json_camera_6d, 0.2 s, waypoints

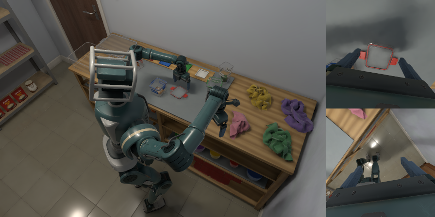R 233 75 1052, 9 62 78, 41 69 -60, 110. L 133 -175 1640, 8 62 78, 73 49 -47, 110. Base. Camera 1254, -9 -62 -78
{"right": {"position": [0.233, 0.075, 1.052], "rotation": [0.908, -0.371, 0.196, 0.410, 0.691, -0.595], "gripper": 0.110}, "left": {"position": [0.133, -0.175, 1.640], "rotation": [0.675, -0.612, 0.413, 0.733, 0.494, -0.468], "gripper": 0.110}, "base": [0.000, 0.000, 0.000]}

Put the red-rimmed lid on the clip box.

{"right": {"position": [0.233, 0.075, 1.052], "rotation": [0.908, -0.370, 0.196, 0.410, 0.691, -0.595], "gripper": 0.110}, "left": {"position": [0.133, -0.171, 1.644], "rotation": [0.675, -0.612, 0.412, 0.733, 0.493, -0.468], "gripper": 0.110}, "base": [0.000, 0.000, 0.000]}
